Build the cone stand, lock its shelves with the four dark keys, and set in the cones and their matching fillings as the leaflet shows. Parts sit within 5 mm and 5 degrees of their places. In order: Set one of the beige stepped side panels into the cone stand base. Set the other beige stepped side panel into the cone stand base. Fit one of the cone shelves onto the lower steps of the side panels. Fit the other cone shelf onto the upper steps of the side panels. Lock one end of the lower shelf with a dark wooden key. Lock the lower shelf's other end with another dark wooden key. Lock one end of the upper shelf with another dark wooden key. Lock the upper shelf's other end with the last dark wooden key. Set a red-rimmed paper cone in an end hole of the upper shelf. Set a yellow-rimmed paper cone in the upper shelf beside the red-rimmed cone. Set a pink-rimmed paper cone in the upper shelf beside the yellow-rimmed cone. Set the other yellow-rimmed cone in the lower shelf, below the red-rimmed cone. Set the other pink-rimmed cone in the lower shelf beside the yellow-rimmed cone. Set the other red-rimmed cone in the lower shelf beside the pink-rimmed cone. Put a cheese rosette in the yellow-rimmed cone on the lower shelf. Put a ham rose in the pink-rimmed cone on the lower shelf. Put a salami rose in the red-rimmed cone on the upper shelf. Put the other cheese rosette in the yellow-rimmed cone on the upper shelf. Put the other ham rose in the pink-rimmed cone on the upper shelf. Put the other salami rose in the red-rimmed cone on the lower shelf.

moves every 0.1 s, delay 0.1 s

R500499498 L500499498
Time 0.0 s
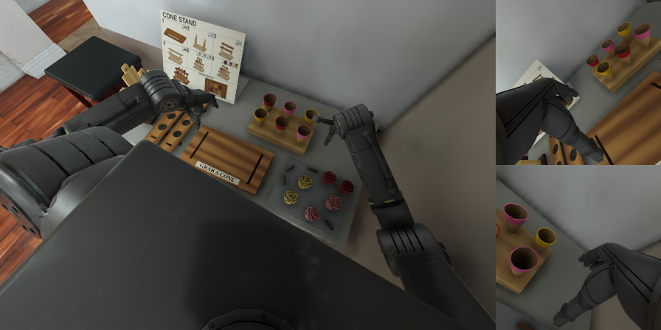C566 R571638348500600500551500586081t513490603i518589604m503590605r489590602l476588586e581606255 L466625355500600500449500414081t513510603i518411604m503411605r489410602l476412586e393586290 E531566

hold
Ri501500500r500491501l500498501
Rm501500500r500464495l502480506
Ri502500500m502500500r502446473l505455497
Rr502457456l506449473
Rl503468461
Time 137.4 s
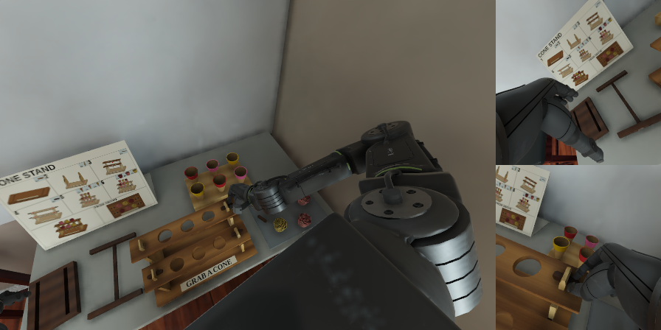C551 R486645329464592485459498591000t513531604i513550605m506537555r492535548l481535544e580578331 L382628254500600500557500418081t513510603i518411604m503411605r489410602l476412586e410589161 E466552

Rt500498500i500502500m500500501
Rt500497500i500502500
Rt500494500i500504500
Rt500491500i500504500m500499503r500499502l501499502
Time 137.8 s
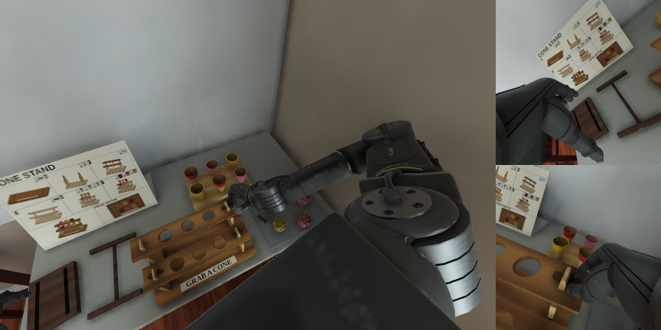C551 R486645329464592485459499591005t513527604i513554605m506537556r492535549l481534545e580578331 L382628254500600500557500418081t513510603i518411604m503411605r489410602l476412586e410589161 E466552

Rt499491500m500499504r500498503l501499503
Rt499492500m499500504l501500503
Rm499500504r500499503l500500503
Rt499497501m500500502
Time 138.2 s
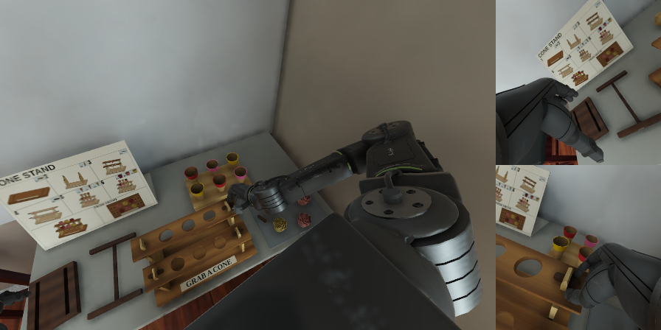C551 R486645329464592485459499591014t513520604i513556605m505536561r492533553l482533549e580578331 L382628254500600500557500418081t513510603i518411604m503411605r489410602l476412586e410589161 E466552

Ri499500500m500500502
Rt499499501r500500501
Rt499500500r500500501
Rt499500500r500501501
R501500499
R504494500500497498500t499501500
R509487502501493495500i500499500
R513486504502488492500t500503500i500497500
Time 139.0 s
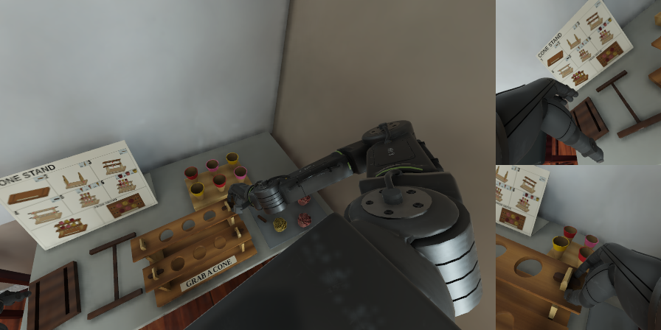C551 R487644329465592485458499591013t512521604i512557605m505536562r492534555l482533550e581576331 L382628254500600500557500418081t513510603i518411604m503411605r489410602l476412586e410589161 E466552

R516491505503484489500t501507498i501493498m500500499r500500499l500500499
R517498504502482488500t500501500i500499500m500501500r499500500l500500501
R518502504501481488500t500500501r500500501
R518505504500481488500t500498501m500500501r500500501
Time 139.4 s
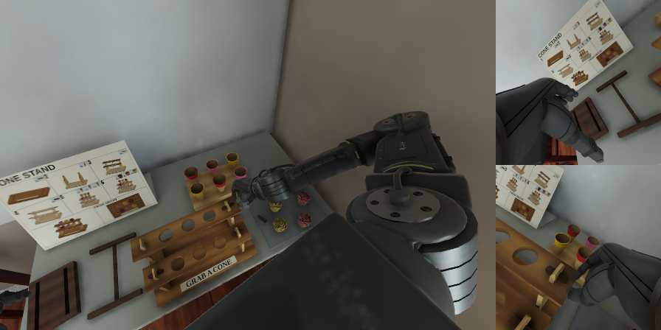C551 R492641330480596482442503581008t513524604i513553605m505537562r492534555l482533550e584569331 L382628254500600500557500418081t513510603i518411604m503411605r489410602l476412586e410589161 E466552

R518506505499481488500
R519506505498480488500
R519506505498480489500e501486503
R520506505497480489500
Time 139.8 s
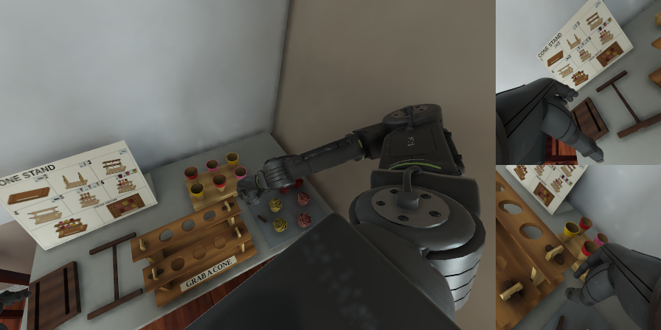C551 R500644332501598478424515563010t513523605i513555605m505536562r492534556l482533551e586565331 L382628254500600500557500418081t513510603i518411604m503411605r489410602l476412586e410589161 E466552

R520506505496480490500
R520507504495480491500
R520508505494480492500
R519511505494479492500
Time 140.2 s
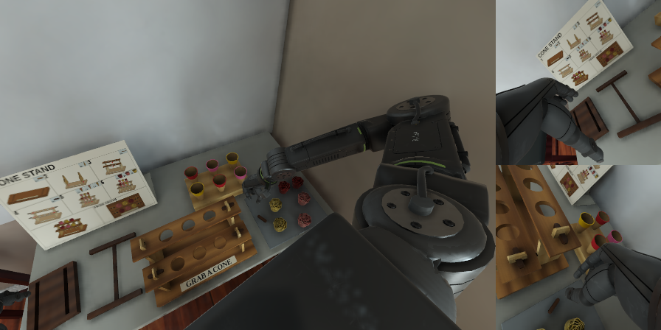C551 R507646334517595475414527543010t513523605i513555605m505536562r492534556l482533551e586562332 L382628254500600500557500418081t513510603i518411604m503411605r489410602l476412586e410589161 E466552

R516514506493479493500
R512518506492479494500
R507520506492479495500
R503514504491479496500
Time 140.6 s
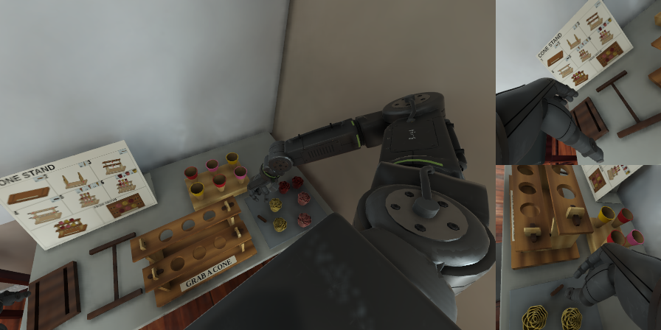C551 R512652337531591473409536518010t513523605i513555605m505536562r492534556l482533551e581563335 L382628254500600500557500418081t513510603i518411604m503411605r489410602l476412586e410589161 E466552

R502505501491479497500
R502494498491480499500
R503487496491480500500
R502494497490480502500
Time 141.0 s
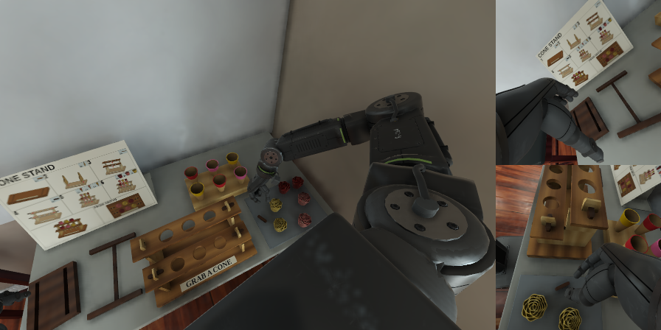C551 R513652336540587472408539491010t513523605i513555605m505536562r492534556l482533551e577564337 L382628254500600500557500418081t513510603i518411604m503411605r489410602l476412586e410589160 E466552

R500506500490479502500
R498518502490479504500
R497523502491480505500
R498524501491480506500
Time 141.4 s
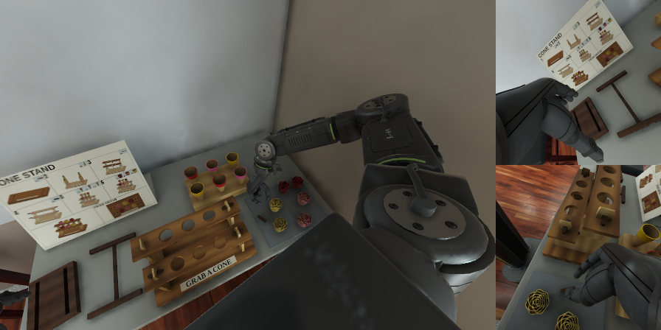C551 R513656337544585471413533464010t513523605i513555605m505536562r492534556l482533551e570569339 L382628254500600500557500418081t513510603i518411604m503411605r489410602l476412586e410589161 E466552

R499523500492481507500e476518504
R499522500492481509500
R500522499492481510500
R500522499493481511500
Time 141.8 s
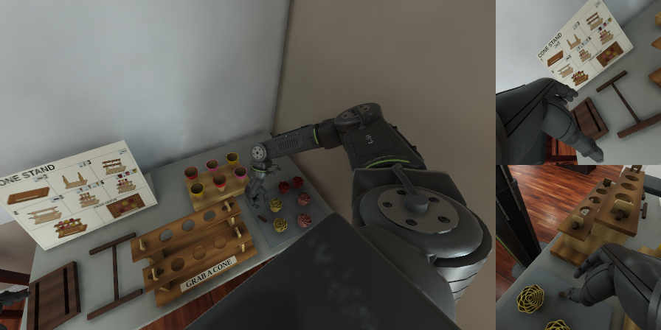C551 R512663337542586472419522445010t513523605i513555605m505536562r492534556l482533551e562576340 L382628254500600500557500418081t513510603i518411604m503411605r489410602l476412586e410589160 E466552

R500522500494481512500
R500521500495482513500
R501522499495483513500
R502526499497487510500
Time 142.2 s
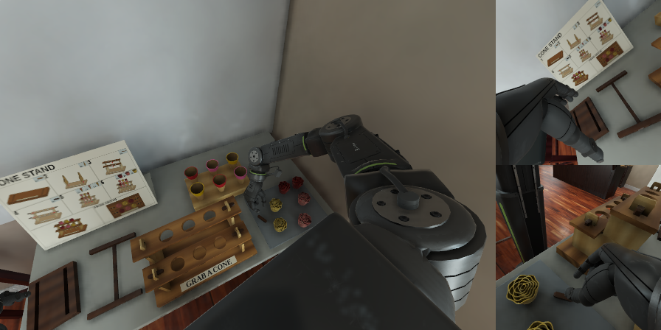C551 R512671337536590474432506427010t513523605i513555605m505536562r492534556l482533551e556583338 L382628254500600500557500418081t513510603i518411604m503411605r489410602l476412586e410589160 E466552

R502531499
R501526500500497502500
hold
R500505500
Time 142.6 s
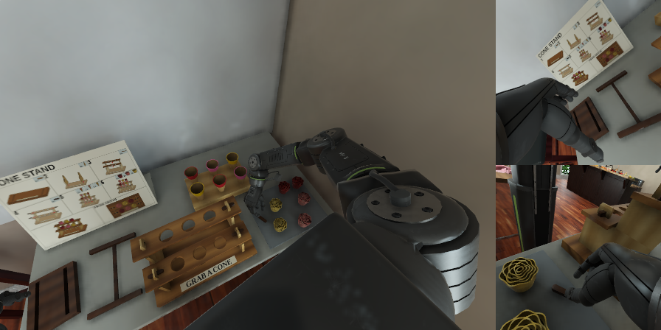C551 R512680338532591475438500421010t513523605i513555605m505536562r492534556l482533551e551590336 L382628254500600500557500418081t513510603i518411604m503411605r489410602l476412586e410589160 E466552

hold
hold
R500510499
R500520499
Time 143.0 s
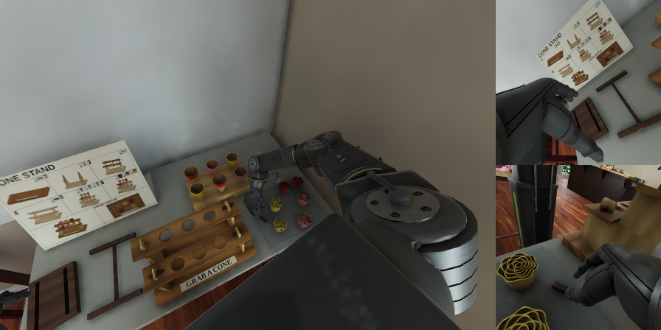C551 R512683338532591475438500421010t513523605i513555605m505536562r492534556l482533551e550591336 L382628254500600500557500418081t513510603i518411604m503411605r489410602l476412586e410589161 E466552

R500524499
R500520499500499499500t500504500i500497500
R500513499t500506500i501495500
R501506499501500500500
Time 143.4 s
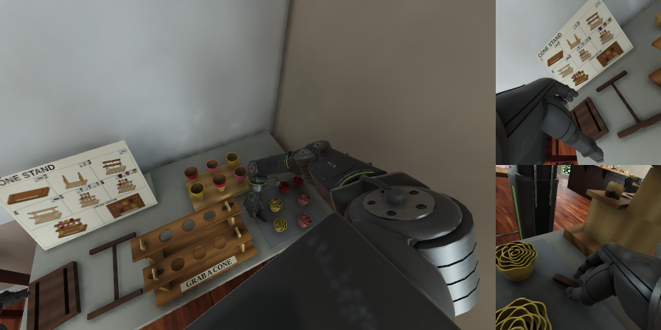C551 R512689337533591475439500421004t513527605i513551605m505536562r492534556l482533551e544596332 L382628254500600500557500418081t513510603i518411604m503411605r489410602l476412586e410589160 E466552

Rt500505500i501495500
Rt499505500i500495500
Rt499505500i500495500
Rt500504498i501496498l501500499
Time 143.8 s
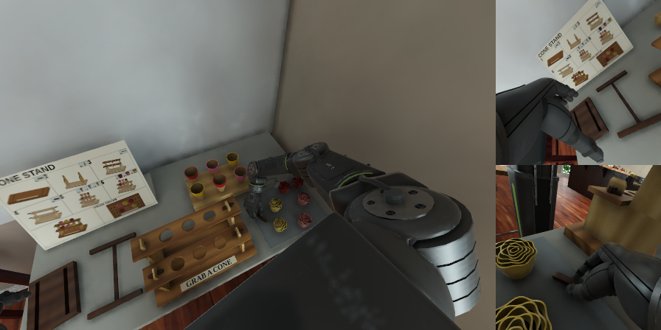C551 R512689338532591475439500421001t513529605i513549606m505536562r492534556l482533550e544596333 L382628254500600500557500418081t513510603i518411604m503411605r489410602l476412586e410589161 E466552

R501496499t500508497i501492497m500500498r500500498l501500498e501495504
R501490499t501513495i502488495m500500497
R501479500t500511496i501491496r500500497l501500498
R501471500t500506498i501494498m500500497l500500498
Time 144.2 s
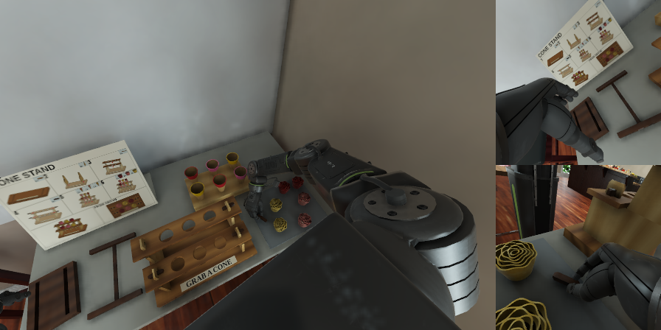C551 R512685337533591476439501421000t513530604i513548605m505536560r492534553l483533548e547593334 L382628254500600500557500418081t513510603i518411604m503411605r489410602l476412586e410589160 E466552

R501476499t500505498i501496498r500500498l500500498
R501486499t501506498i501494498m500500497r500500498l500500498
Rt501508498i501493498r500500498l500500498
Rt501505499i501495499m500500498
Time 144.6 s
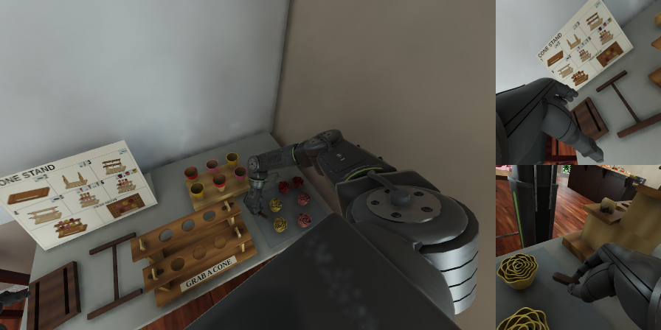C551 R512680337532591476439501421000t513530604i513549605m505537557r492534551l482533546e551589336 L382628254500600500557500418081t513510603i518411604m503411605r489410602l476412586e410589161 E466552

Rr500501499l500501499
R500497499
R500484499
R500468499500501500500
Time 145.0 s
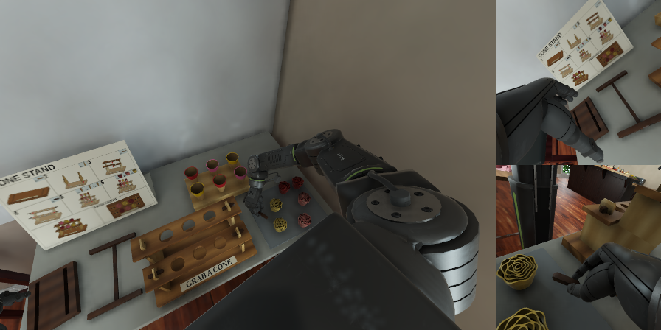C551 R512679337532591475439500421000t513530604i514549606m505537556r492535550l482534545e552588337 L382628254500600500557500418081t513510603i518411604m503411605r489410602l476412586e410589160 E466552

R499454499500507500500e528469509
R497447499500515500500t501506498i501493498e535465507
R495445498499521500500t501507498i501492497r499501499e537466503
R492444498499523500500t501509497i501491497m500501498l500501499e537469499
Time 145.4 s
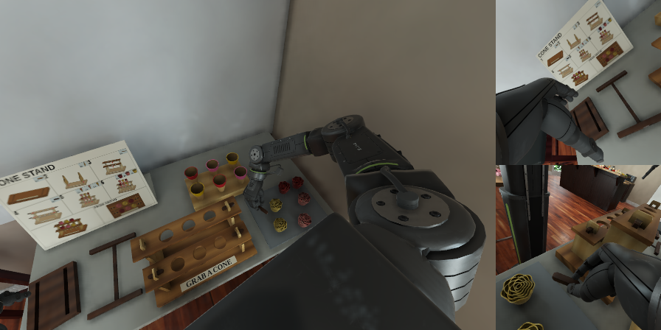C551 R510660337528592471426501433000t513530604i514548605m505537556r492535550l482534545e563577339 L382628254500600500557500418081t513510603i518411604m503411605r489410602l476412586e410589160 E466552

R487445497499524500500t501510497i501490496r500501498e532472497
R481447496499524500500t501511496i501490496l500501498e527475496
R474452494499524500500t502512496i502489496m500500498r500501498e520477497
R469456493499524501500
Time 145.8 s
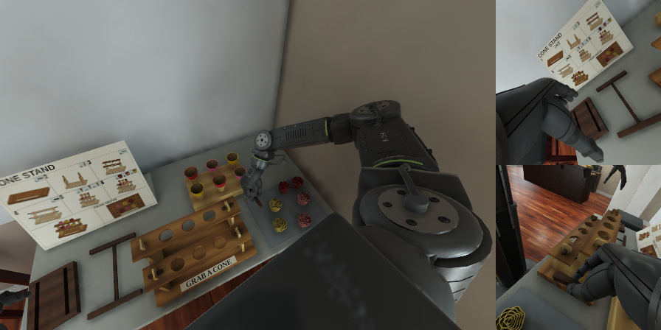C551 R503642336519591464410501456000t513530604i514548605m505538553r492536547l482535543e573568338 L382628254500600500557500418081t513510603i518411604m503411605r489410602l476412586e410589161 E466552

R465459492500524501500t501511496
R465462492499523501500
R475473493499516501500
R487486496499509500500
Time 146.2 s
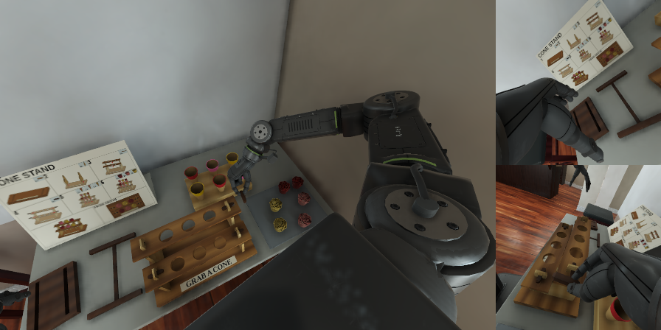C551 R492631333510591461403500477000t513531604i514548605m506538553r491536547l482535543e575563338 L382628254500600500557500418081t513510603i518411604m503411605r489410602l476412586e410589161 E466552

Rt502509497i501490496
Rt501505499i500494498
Rt501504499i500495498m500500502r500499501l500499501
Rr500499502
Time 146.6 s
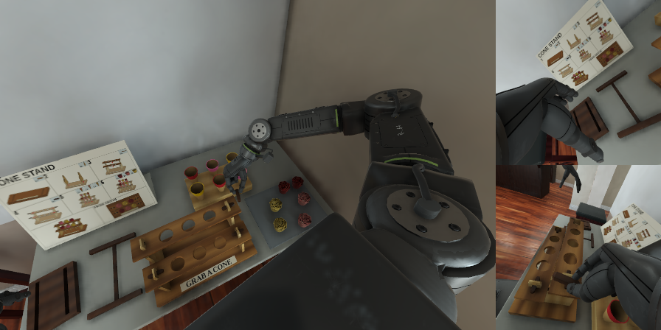C551 R491630333509591460402501480001t513529605i514548605m506537553r492536547l482535543e575563338 L382628254500600500557500418081t513510603i518411604m503411605r489410602l476412586e410589161 E466552

Rm500500503l501499502 B497509501
B494523502
B490538503
B487546504
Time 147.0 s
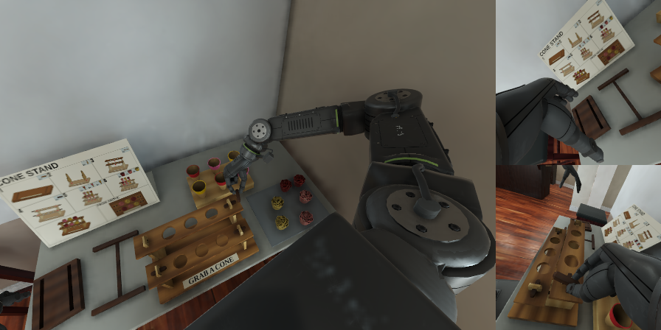C552 R490631332508591460402500480001t513529604i513548605m506537556r492535549l482534545e575563338 L381627252500600499557500418081t513510603i518411604m503411605r489410602l476412586e410589160 E465552

B486549505
B488544504
B492533503
R506502505500500501500 B496517501
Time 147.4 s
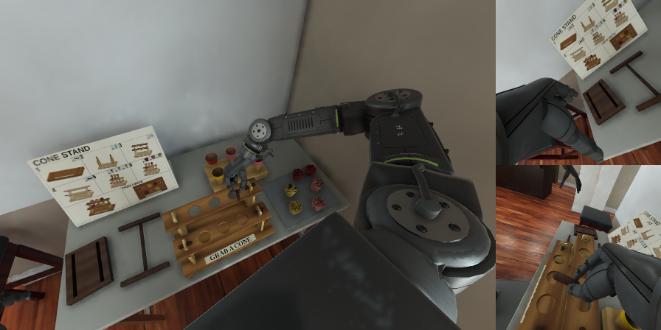C551 R492630334509591461402501480001t513529604i513548605m506537556r492535549l482534545e578563341 L383629255501600501557500418081t513510603i518411604m503411605r489410602l476412586e412589164 E466552

hold
hold
hold
hold
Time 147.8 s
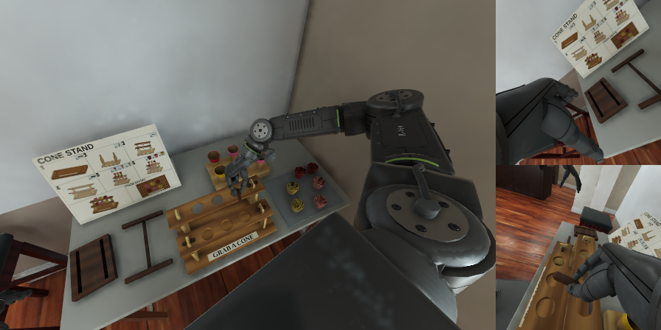C552 R491631333508591460402500480001t513529604i513548605m506537556r492535549l482534545e574563337 L382627254500600499557500418081t513510603i518411604m503411605r489410602l476412586e408589159 E466552

hold
hold
hold
hold
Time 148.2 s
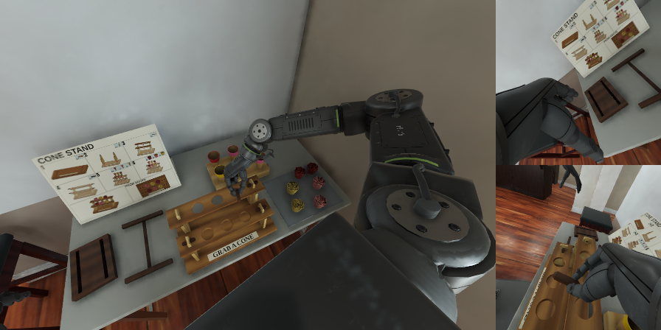C551 R491630333508591461402500480001t513529604i513548605m506537556r492535549l482534545e576563339 L382628254500600500557500418081t513510603i518411604m503411605r489410602l476412586e410589161 E466552

hold
hold
hold
hold
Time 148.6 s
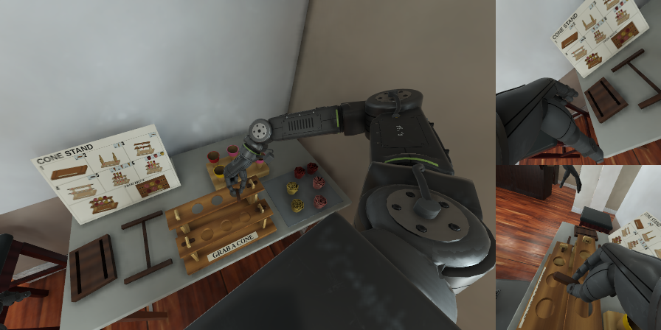C551 R491630333508591460402500480001t513529604i513548605m506537556r492535549l482534545e575563338 L382628254500600500557500418081t513510603i518411604m503411605r489410602l476412586e410589160 E466552

R493501497500507500500
R486504496500515500500
R481505495500521500500
R480505495500522500500
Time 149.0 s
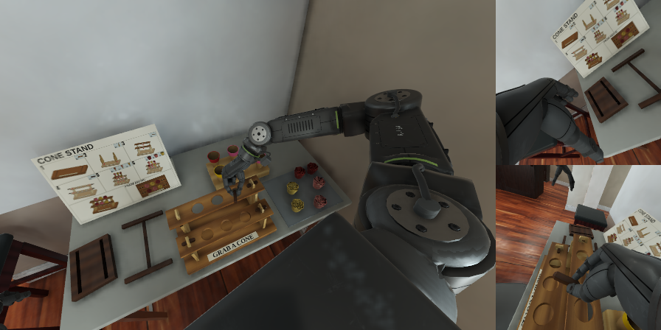C551 R487632332503591459400501493001t513529604i513548605m506537556r492535549l482534545e575563338 L382628254500600500557500418081t513510603i518411604m503411605r489410602l476412586e410589161 E466552

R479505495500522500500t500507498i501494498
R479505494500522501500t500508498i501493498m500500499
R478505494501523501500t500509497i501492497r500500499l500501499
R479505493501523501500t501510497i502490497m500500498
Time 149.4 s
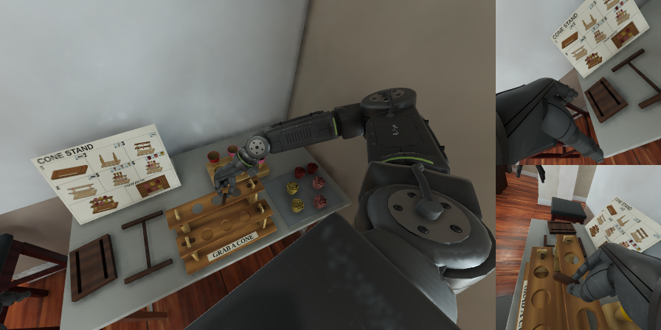C551 R478634331491592461403501523000t513530604i513548605m506537555r492535549l482535544e573563339 L382628254500600500557500418081t513510603i518411604m503411605r489410602l476412586e410589161 E466552

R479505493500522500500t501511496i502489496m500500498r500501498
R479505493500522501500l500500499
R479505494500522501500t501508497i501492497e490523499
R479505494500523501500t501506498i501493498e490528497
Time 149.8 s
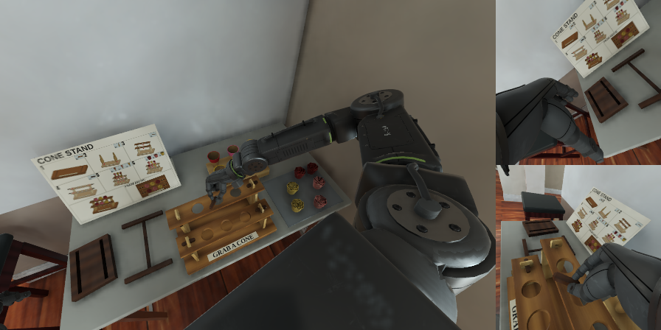C551 R472636329483591463410501544000t513530604i514548605m506538553r492536547l482535543e569567340 L382628254500600500557500418081t513510603i518411604m503411605r489410602l476412586e410589161 E466552

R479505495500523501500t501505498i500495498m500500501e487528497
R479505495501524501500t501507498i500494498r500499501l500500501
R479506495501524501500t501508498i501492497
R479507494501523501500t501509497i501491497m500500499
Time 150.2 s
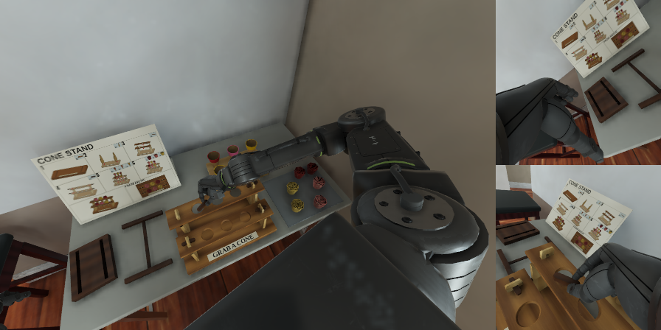C551 R464638327473591470426501567000t513530604i513548605m506537554r492535548l482535544e565577339 L382628254500600500557500418081t513510603i518411604m503411605r489410602l476412586e410589161 E466552

R479508494500523500500t502510497i502490497r500501499l500500499
R480509494500522500500t502512496i502489496
R482511494500521500500
R484513495501519501500
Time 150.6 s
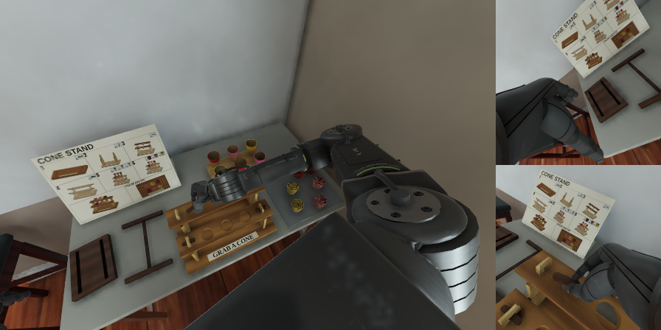C551 R456641326466591477446501584000t513530604i514548605m506537553r492536547l481535543e556587337 L382628254500600500557500418081t513510603i518411604m503411605r489410602l476412586e410589161 E466552

R490510496501513501500t501509497i501491496
Rt501508498i501492497
R500502499500502500500t501505499i501496499
Rm500500501r500499501l501500501
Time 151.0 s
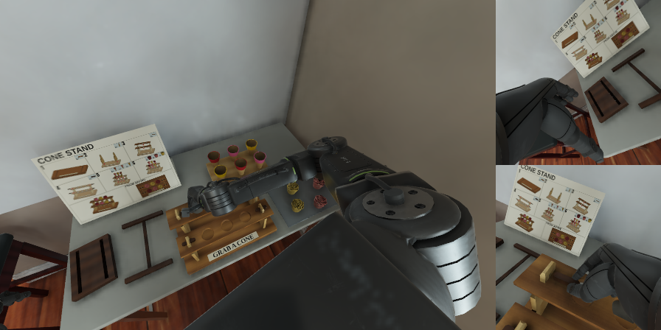C551 R454644325463591482456500590000t513530604i513548605m506537553r492536547l481535543e552592334 L382628254500600500557500418081t513510603i518411604m503411605r489410602l476412586e410589161 E466552

Rm500500502r500499502l501500502
Ri500494498
R500501499500501501500
R499502498500503502500
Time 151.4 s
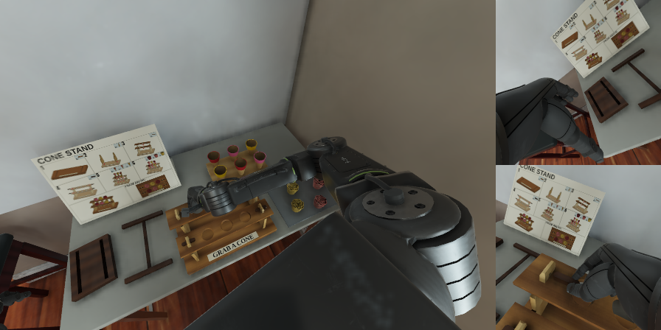C551 R453644325463591482456500590001t513530605i513549605m506537555r492535549l482535545e552592334 L382628254500600500557500418081t513510603i518411604m503411605r489410602l476412586e410589161 E466552

hold
R499501498
R495500496e491501501
R490500494e486502501
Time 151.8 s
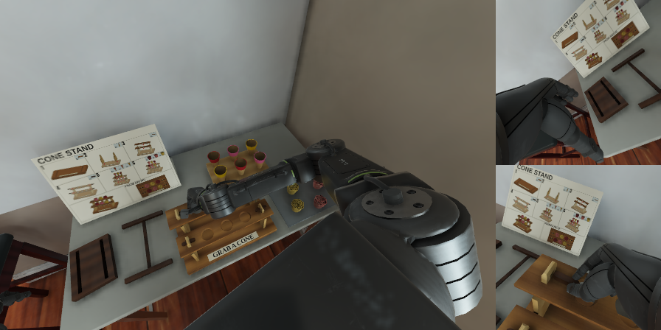C551 R452644324461591483458500591001t514530605i513549605m506537555r492535549l482535545e551594334 L382628254500600500557500418081t513510603i518411604m503411605r489410602l476412586e410589161 E466552

R490500494
hold
hold
Rt500506498i501493498m500500501
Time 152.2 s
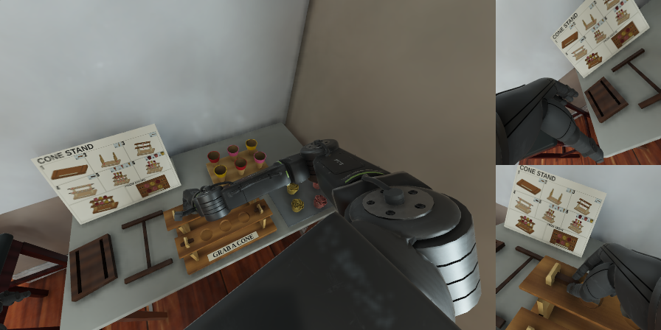C551 R449644323462591483458500591000t513530604i513549605m506537555r492535549l482535545e548594334 L382628254500600500557500418081t513510603i518411604m503411605r489410602l476412586e410589161 E466552

Rt500507498i501492497
R500500499m500500499r500500499l500500499
R496500497501502500500t500504499i501494498m500500499
R491500494501504500500t501506498i501494498l500499500
R487500492t501507498i501492498
